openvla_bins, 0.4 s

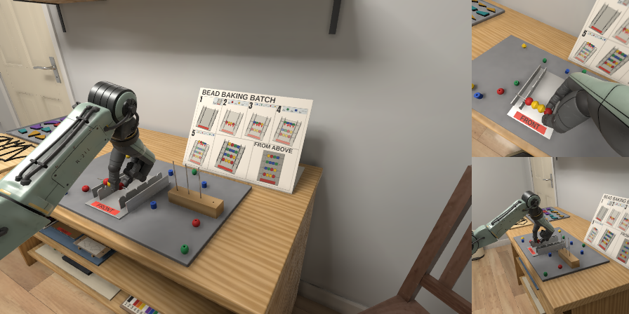R -310 73 664, -41 88 24, 36 -8 93, 4, tips 20 40 149, 21 72 151, 8 54 76, -13 51 67. Base. Camera 1208, 1 -89 -45

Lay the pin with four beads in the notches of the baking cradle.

129 138 132 117 134 109 0 128 128 128 128 128 128 128 128 128 128 128 128 128 128 128
